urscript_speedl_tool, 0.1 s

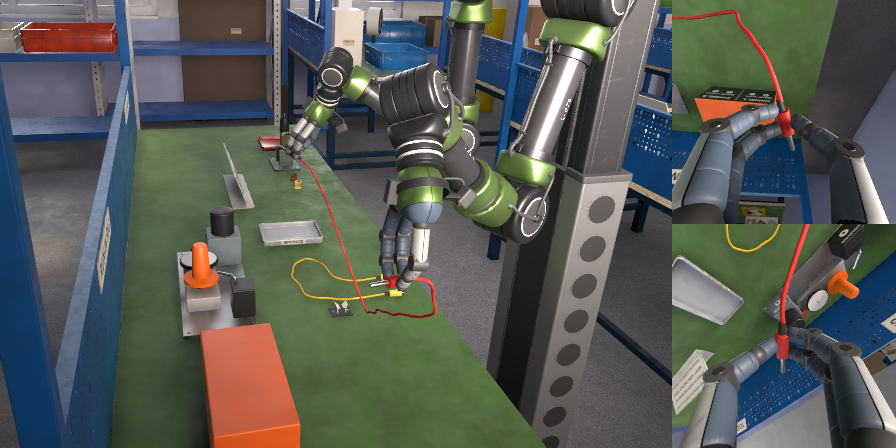R -84 471 1491, -51 84 -16, -30 -35 -89, 8, tips 0 -14 144, 12 11 145, -12 9 147. L 99 397 733, -12 99 -3, 25 0 -97, 9, tips 0 14 145, 12 -14 144, -12 -8 146. Base. Camera 1571, 1 41 91, 100 -4 0

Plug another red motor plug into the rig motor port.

speedl(in_tool([0.190, 0.113, 0.022, -0.28, -0.03, 0.40]), a=5) # right
rq_move(255) # right
set_thumb([0.000, 0.000, 0.000]) # right
set_index([0.000, 0.000, 0.000]) # right
set_middle([0.000, 0.000, 0.000]) # right
speedl(in_tool([0.016, 0.131, -0.008, 0.01, 0.08, 0.00]), a=5) # left
rq_move(255) # left
set_thumb([0.000, 0.000, 0.000]) # left
set_index([0.000, 0.000, 0.000]) # left
set_middle([0.000, 0.000, 0.000]) # left
set_base([0.000, 0.000, 0.00])
